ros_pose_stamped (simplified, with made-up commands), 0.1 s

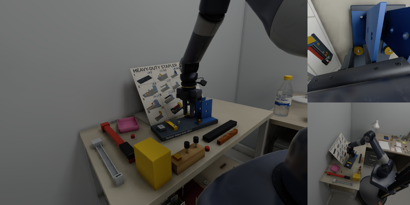R 569 -92 42, 0 0 -100, -94 -35 0, 26. Camera 24 268 318, 90 -31 -31, -35 -93 -8
pose: {position: {x: 0.5687, y: -0.0915, z: 0.0421}, orientation: {x: -0.821, y: 0.571, z: 0.000, w: 0.002}}
gripper: {position: 0.0263}

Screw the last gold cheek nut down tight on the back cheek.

pose: {position: {x: 0.5688, y: -0.0911, z: 0.0413}, orientation: {x: -0.771, y: 0.637, z: 0.000, w: 0.002}}
gripper: {position: 0.0000}
